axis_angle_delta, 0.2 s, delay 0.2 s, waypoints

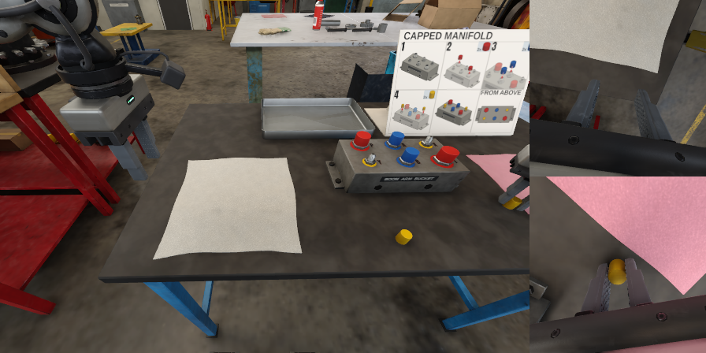R 409 -561 18, 0 0 -100, -64 -76 0, 20. L 381 199 158, 0 0 -100, -100 0 0, 44. Base. Head 0 45. Camera 121 0 383, 71 0 -71, 0 -100 0

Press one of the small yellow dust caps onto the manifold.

right position: 0.0 0.0 0.0; rotation: -0.32 0.51 0.80 0.7; gripper: 0.0
left position: -0.1 -0.1 0.0; rotation: 0.04 -0.19 0.98 0.7
base: 0.0 0.0 0.0
